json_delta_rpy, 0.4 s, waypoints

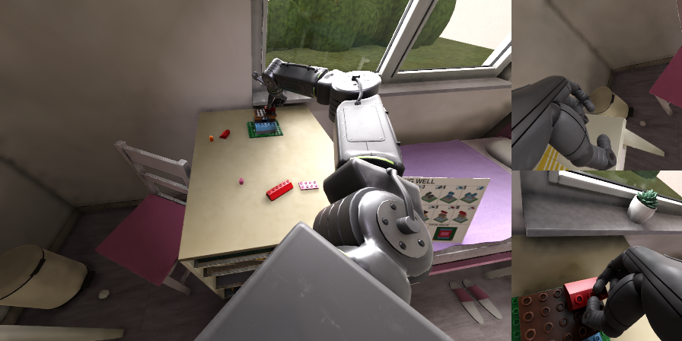R 569 -619 920, 25 9 -96, 12 -99 -6, 2, tips 14 26 90, 16 43 89, 5 38 53, -9 36 47, -18 35 43. L 500 381 987, 0 -1 -100, -100 -10 0, 22, tips 14 -16 90, 13 -63 92, 5 -37 63, -8 -34 55, -18 -33 50. Base. Head -45 48. Camera 104 -51 1294, 48 -48 -74, -71 -71 0

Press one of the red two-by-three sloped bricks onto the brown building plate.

{"right": {"position": {"x": 0.0, "y": -0.9, "z": -0.5}, "rotation": {"roll": -4.2, "pitch": 0.2, "yaw": -1.1}, "grip": 0.00, "thumb": {"thumb_x": 1.3, "thumb_y": 6.7, "thumb_z": -1.7}, "index": {"index_x": 0.0, "index_y": -4.1, "index_z": 0.2}, "middle": {"middle_x": 0.0, "middle_y": 0.0, "middle_z": -0.1}, "ring": {"ring_x": -0.6, "ring_y": 0.0, "ring_z": -0.6}, "little": {"little_x": 0.3, "little_y": 0.0, "little_z": 0.0}}, "left": {"position": {"x": 2.7, "y": -3.3, "z": 0.3}, "rotation": {"roll": 0.2, "pitch": 0.1, "yaw": 0.0}, "grip": 0.28, "thumb": {"thumb_x": 0.7, "thumb_y": 0.5, "thumb_z": -0.3}, "index": {"index_x": -0.4, "index_y": 0.0, "index_z": -0.1}, "middle": {"middle_x": 0.0, "middle_y": 0.0, "middle_z": -0.7}, "ring": {"ring_x": 0.0, "ring_y": 0.1, "ring_z": -0.1}, "little": {"little_x": -0.6, "little_y": 0.0, "little_z": -0.5}}, "base": {"forward": 0.1, "left": -0.1, "turn_left": 0.0}, "head": {"pan": 0.1, "tilt": 0.0}}
